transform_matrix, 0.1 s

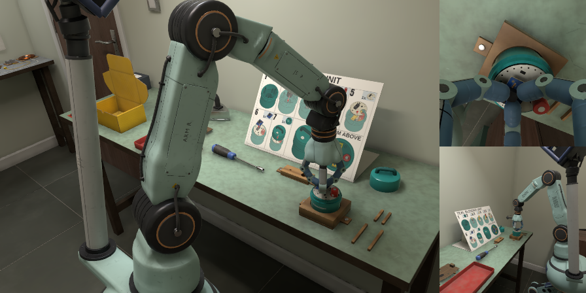R 362 -137 81, -1 -2 -100, 0 -100 2, 10, tips 0 -12 131, 12 7 131, -12 7 131. Base. Camera -364 -526 687, 60 63 -50, 68 -73 -10
matrix: 1.000 0.000 -0.009 0.362 0.000 -1.000 -0.021 -0.137 -0.009 0.021 -1.000 0.081; gripper: 0.010; thumb: 0.000 -0.012 0.131; index: 0.012 0.007 0.131; middle: -0.012 0.007 0.131
base: 0.000 0.000 0.000

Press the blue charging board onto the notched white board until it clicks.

matrix: 1.000 0.000 -0.009 0.362 0.000 -1.000 -0.021 -0.137 -0.009 0.021 -1.000 0.082; gripper: 0.000; thumb: 0.000 -0.005 0.127; index: 0.002 0.001 0.124; middle: -0.002 0.001 0.124
